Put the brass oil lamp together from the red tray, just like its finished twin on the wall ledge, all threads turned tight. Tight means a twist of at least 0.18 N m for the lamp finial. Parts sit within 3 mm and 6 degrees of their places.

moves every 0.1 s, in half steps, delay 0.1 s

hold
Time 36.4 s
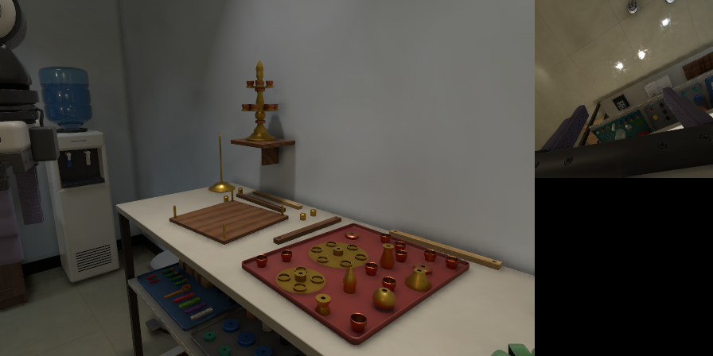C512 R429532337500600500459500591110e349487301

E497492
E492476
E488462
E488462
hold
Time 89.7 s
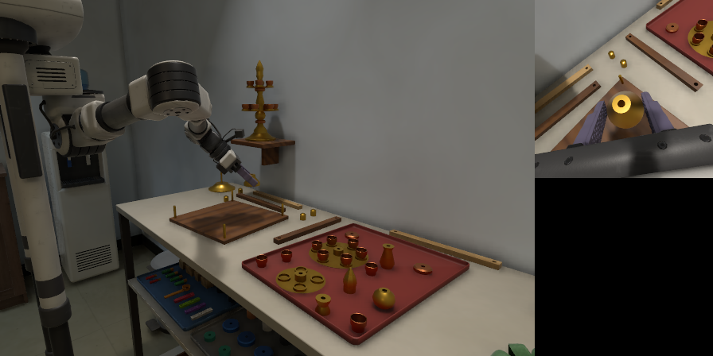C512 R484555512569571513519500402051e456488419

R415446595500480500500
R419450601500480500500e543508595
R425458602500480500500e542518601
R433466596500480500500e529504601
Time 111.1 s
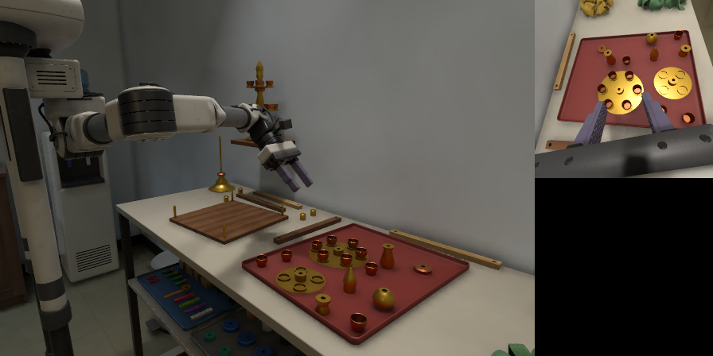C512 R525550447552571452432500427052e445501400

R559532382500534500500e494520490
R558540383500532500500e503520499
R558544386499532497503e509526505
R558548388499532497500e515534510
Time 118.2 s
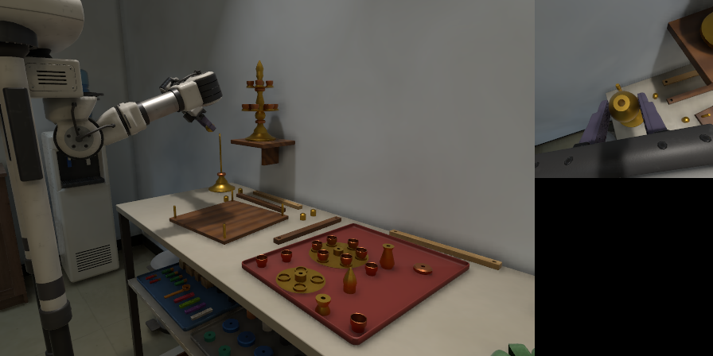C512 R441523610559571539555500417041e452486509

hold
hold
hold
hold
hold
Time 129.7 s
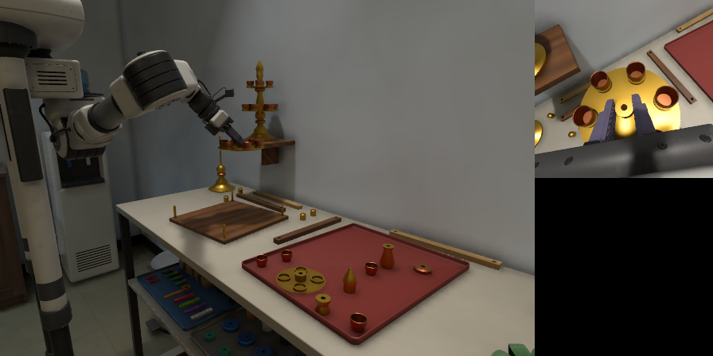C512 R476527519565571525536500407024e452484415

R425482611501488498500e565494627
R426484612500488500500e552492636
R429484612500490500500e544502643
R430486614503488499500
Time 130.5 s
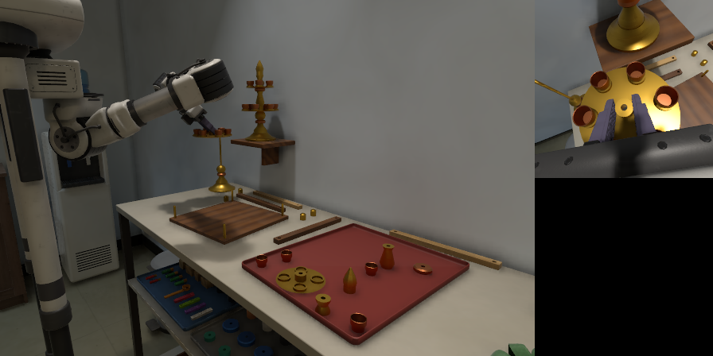C512 R448523568561571536551500414024e464481473

R446496619501488498500e471490614
R451496613503488499500e474516609
R457496602503490499500e480540599
R469498577500492500500e480528573
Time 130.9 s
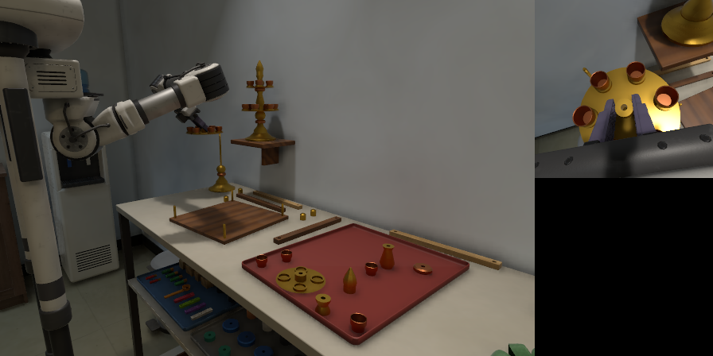C512 R438523591558571540557500418024e458484497

R481498551e482510545
R493496526e490498517
hold
R501496498
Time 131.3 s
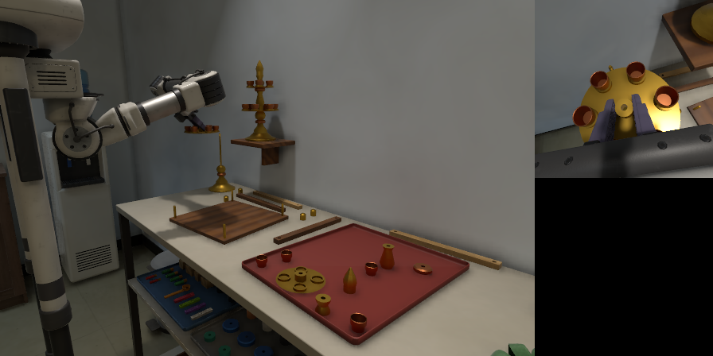C512 R435523599557571541559500419024e455485503

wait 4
R501496498
hold
hold
hold
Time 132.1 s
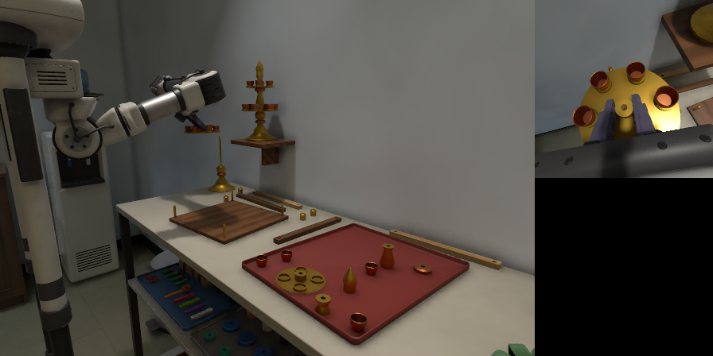C512 R435523598557571541559500419024e455485502

R515496515
R530498533
R543498547
R546498553
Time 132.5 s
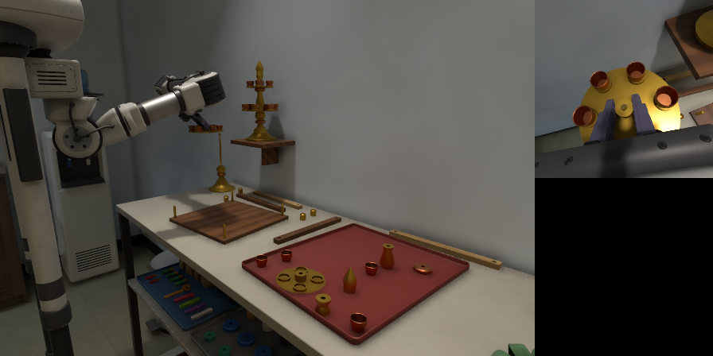C512 R441523604557571541559500419024e455487504

R548498554
R545500550
R532506536
R518514521e497508510
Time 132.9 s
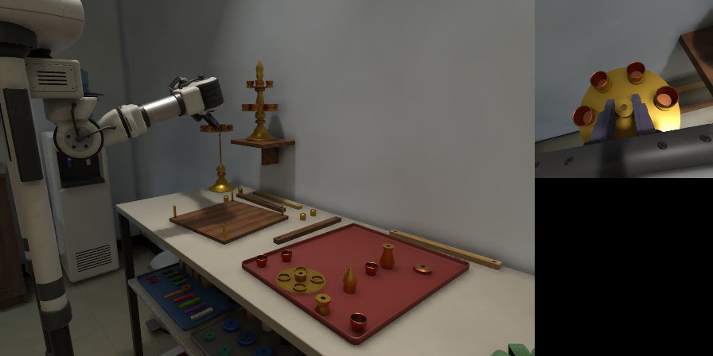C512 R450524614557571541559499419024e453490509

R505518507e501506503
R499516502e503506499
R498510499e502502497
hold
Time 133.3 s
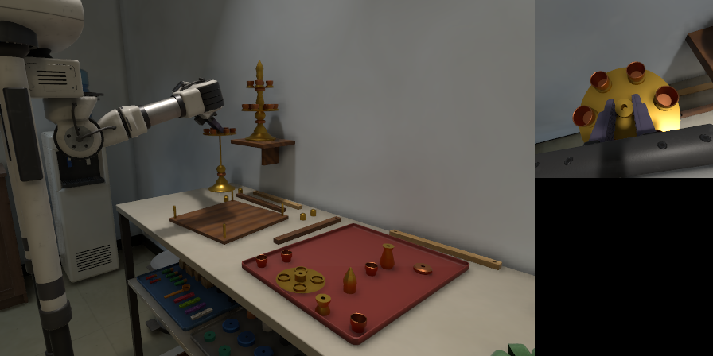C512 R451528615557571541559500419024e454491509

hold
hold
hold
R500518500
R501542498
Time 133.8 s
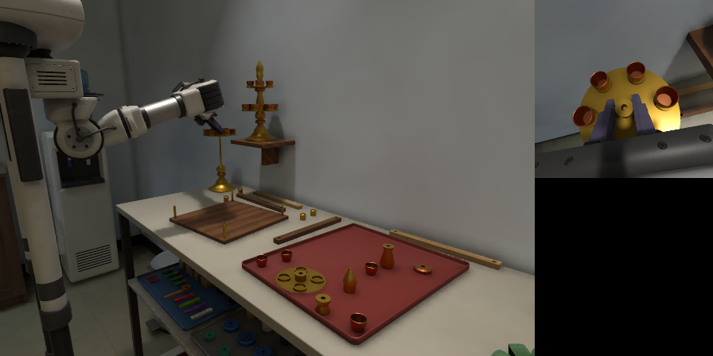C512 R451529615557571541559500419024e454492509

R500570500
R501586498
R500596500e508542502
R500594500
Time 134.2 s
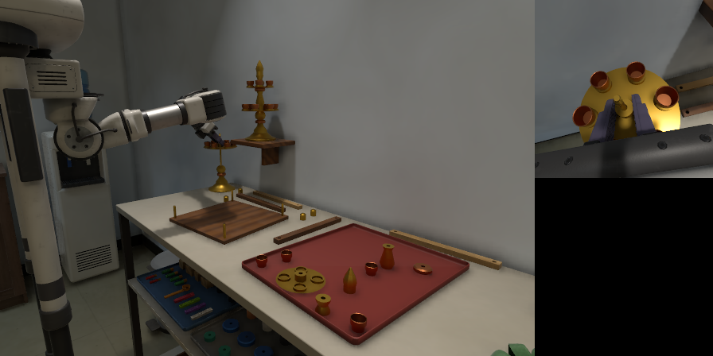C512 R451546616557571542559500419024e455500510

R498578499
R499558497
R501538498
R500522500
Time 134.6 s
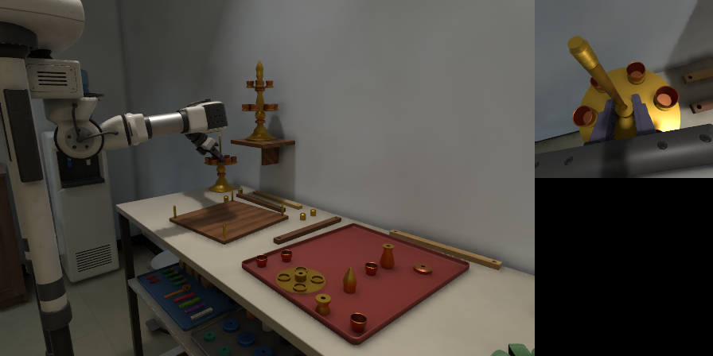C512 R451560615557571541559500419024e456507511

R500508500
hold
hold
R500498500
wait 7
R500500500500500500510
hold
hold
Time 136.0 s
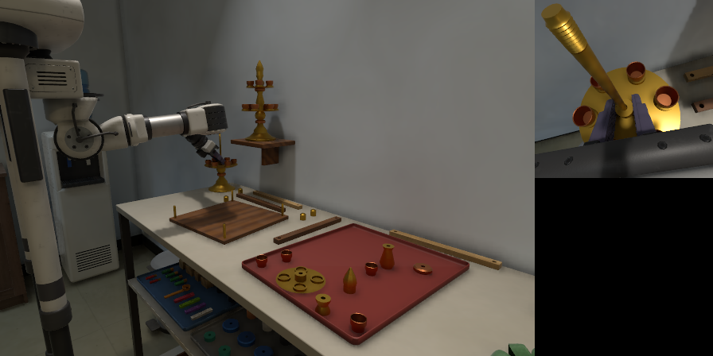C512 R451561615557571541559500419024e456508511

hold
hold
hold
R497496498
R484484487
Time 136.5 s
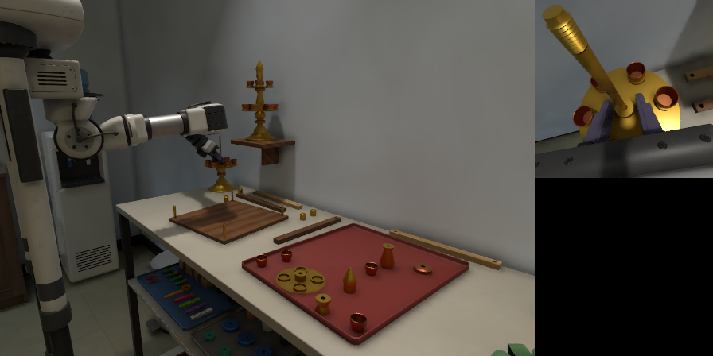C512 R451561615557571541559500419034e456508511

R472466476
R462448456
R464440437500502500500
R493454414500506500500
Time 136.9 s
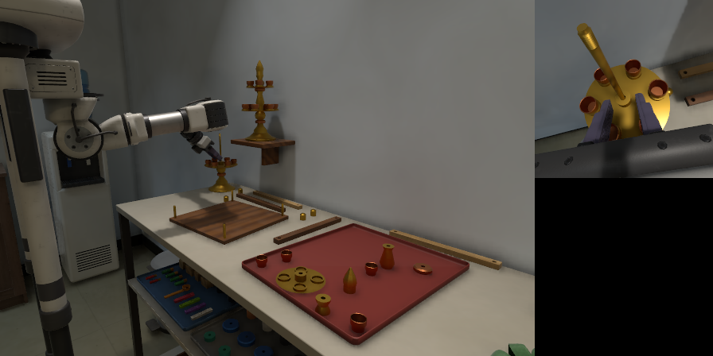C512 R445553609557571542559500419034e458502507

R523474396500510500500e534474423
R545488386500512500500e538480402
R553494379499512502503e535484391
R557498376499514502500
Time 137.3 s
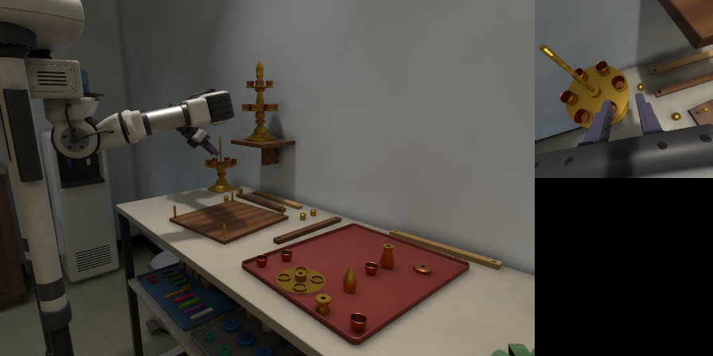C512 R449547587560570538554500416034e465498488

R559498377498514499500
R562498379498514499500
R566498381500514500500
R569498380499514502500e496498367
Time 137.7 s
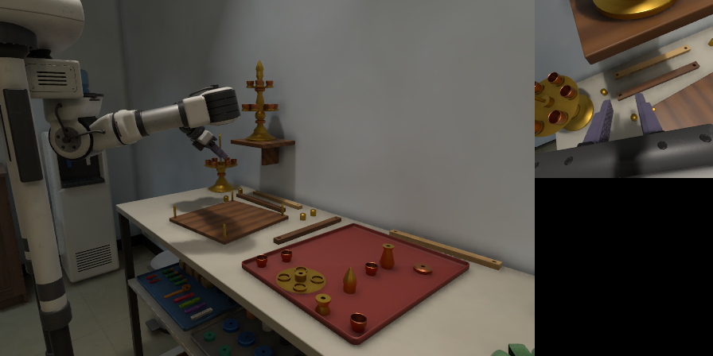C512 R462547562563570532546500411034e469498462

R569498383499514502504e485496366
R573498385498514499500e475498367
R575500386498514499500e466504371
R575500389500512500500e456506377
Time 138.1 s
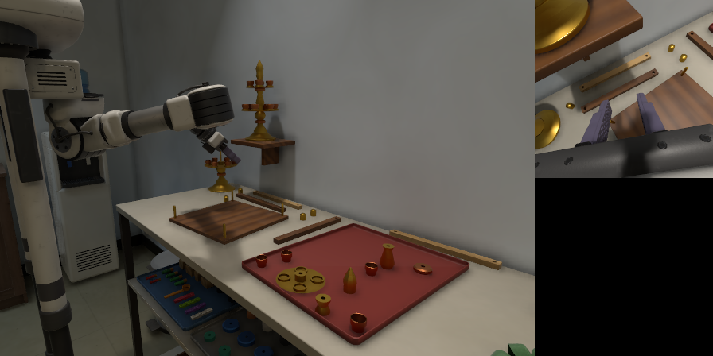C512 R476546537566571526537500407038e464498433

R576500391500512500500
R578500392500512500500
R580500393500514500503
R579500391500514500500
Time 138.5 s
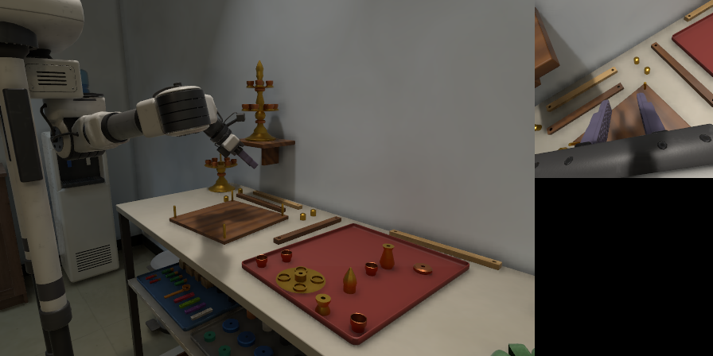C512 R492546514568571520528500404038e453500410

R579500391498514499500
R579502391498512499500
R580506393500512500504e446508445
R581510394500514500500
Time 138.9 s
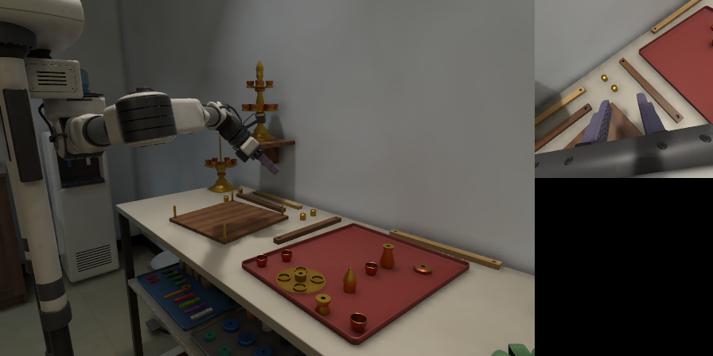C512 R509547491569571513519500402038e441503396

R584514398500514500505
R585522401500512500500
R586528403500512500500
R586532403501512498500
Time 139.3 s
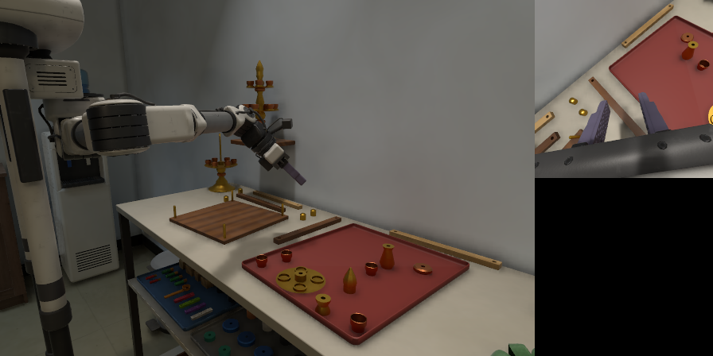C512 R527550469570571507510500401043e436507391

R587538409501512498500e499522497
R588544411498512499500
R589546414498512499503
R589552417500512500500
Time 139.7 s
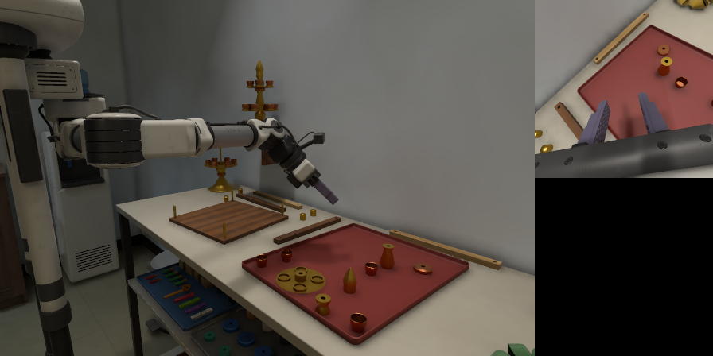C512 R545559450570571501501500400043e437512391

R587552420500512500500
R582550426500512500500
R573544435501510498500
R555532455499506497500
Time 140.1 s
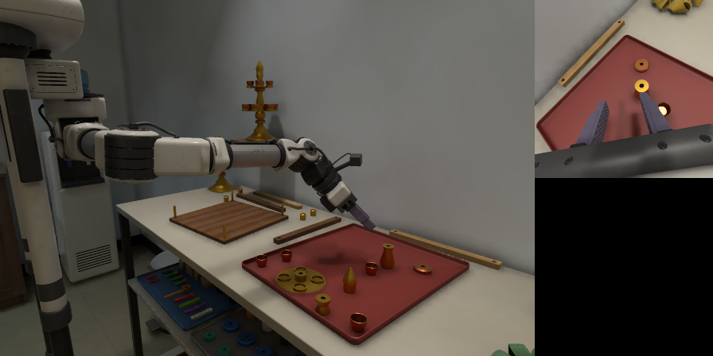C512 R563569433570571495493500400046e443519396

R536520472498504499500
R517510489
hold
R500500500
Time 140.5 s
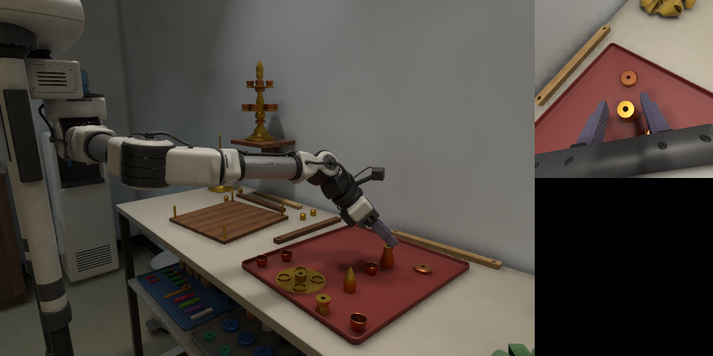C512 R569573427570571493491500400046e445521399

hold
R500504500
R501522503
R502542501e502518505
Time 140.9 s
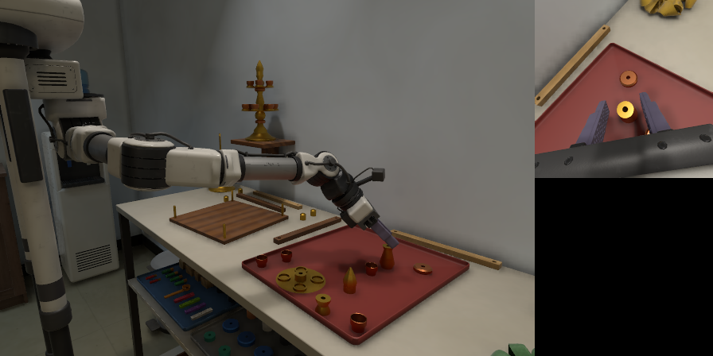C512 R569575427570571493490500400046e445522399

R502558501e505522507
R502560501
R500550500
R500530500
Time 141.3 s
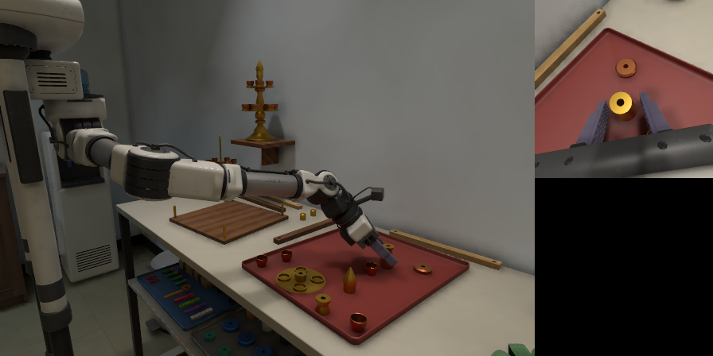C512 R570586428570571493491500400046e446528400

R498514499
R500506500
hold
R500500500500500500475
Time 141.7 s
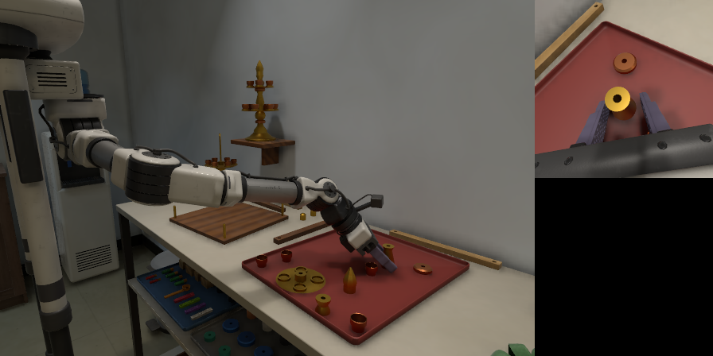C512 R570588427570571493490500400046e446529401

hold
hold
hold
hold
hold
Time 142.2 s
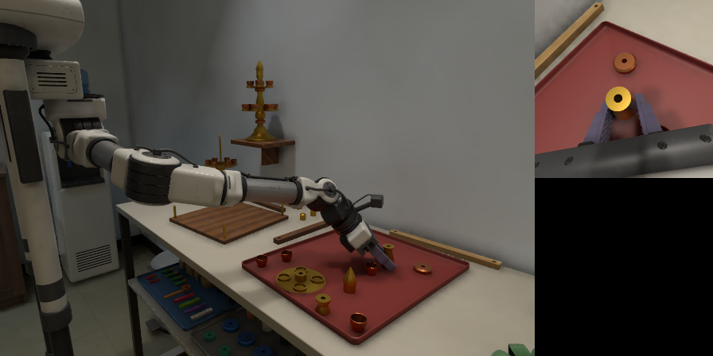C512 R569588427570571493490500400033e446529401

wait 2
R500476500
R499446502
R490410510
R475390525501496498500
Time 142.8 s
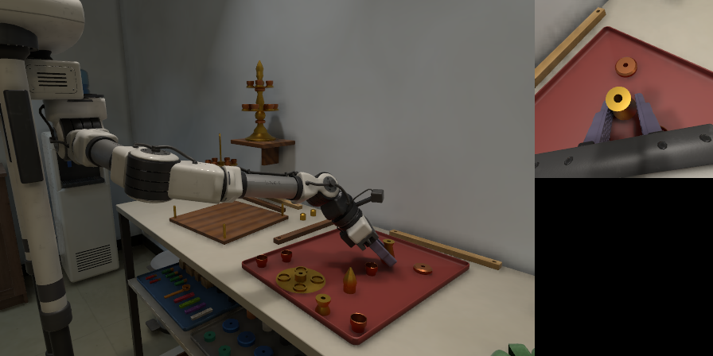C512 R569581428570571493490499400033e445524399

R452394545500492500500
R433408563500490500500
R422422576500488500500e467444473
R417430580502486501500
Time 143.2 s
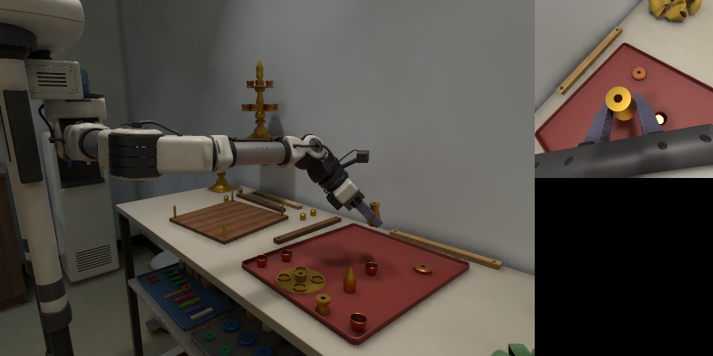C512 R558560438571570497496500400033e439512393

R415432583502486501500
R414436585499488502500
R413438587499486502500
R413442591500486500500e489458499
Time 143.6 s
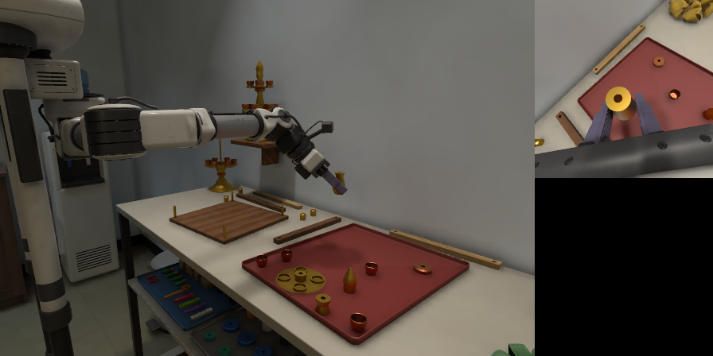C512 R541546456571571503505499400033e435503391

R414448594502486501500e497462505
R415454599502486501500e505462512
R416462602500484500500e515466522
R417466605500484500500e523468529
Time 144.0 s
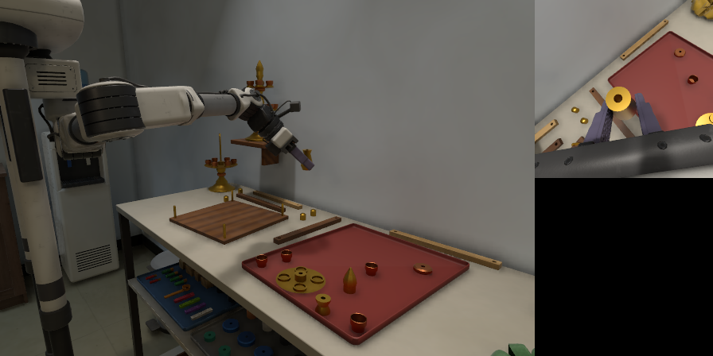C512 R523536475570570511516500401033e436495393

R418470608500484500500e532470538
R418476610501486503500e539472545
R420482611500484500500e543472554
R422486612500484500500e547472563
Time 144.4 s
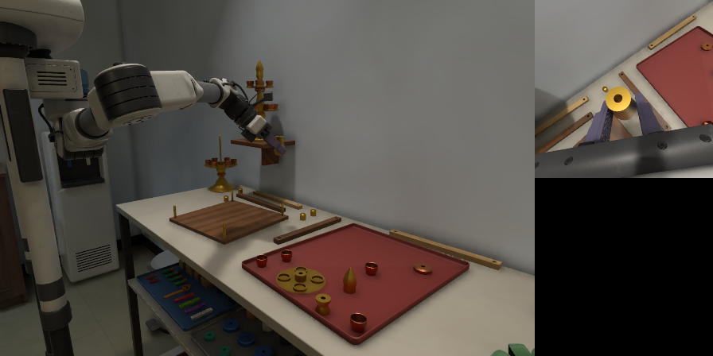C512 R506530498568571518526500403033e443489402

R422486612500484500500e549470573
R422486612502484501500e557494582
R420486611502484501500e562508591
R422488612500486500500
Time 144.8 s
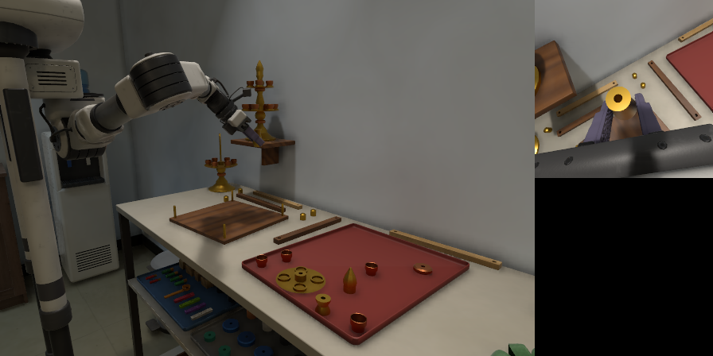C512 R489527522566571526537500407033e455487419

R424486613500486500500
R424488616500484500500e547506617
R427490615500484500500e541516623
R431492617500484500500e526502626
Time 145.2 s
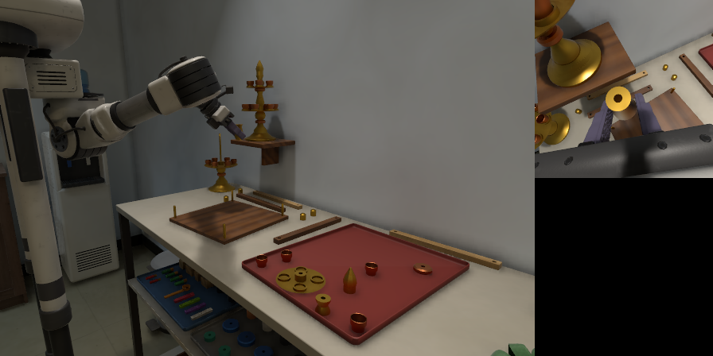C512 R473525546562571533547500412033e464487444

R432492618500484500500e511486625
R433494621502484501500e500486624
R437496623502484501500e494494622
R439496622503484499500e494528627
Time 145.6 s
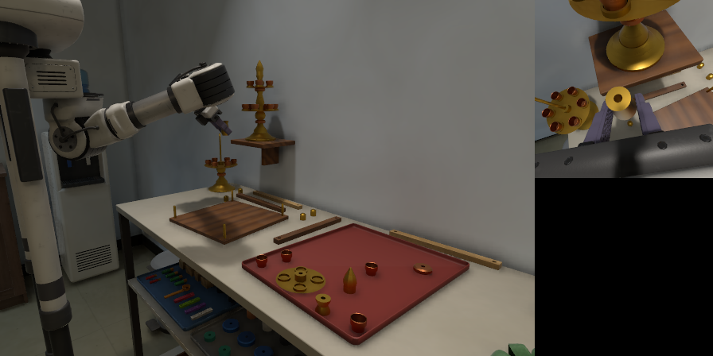C512 R459524571558571540556500417033e465484471

R441498623501484498500e487532623
R444500622500484500500
R449498616500486500500
R454498605502488501500
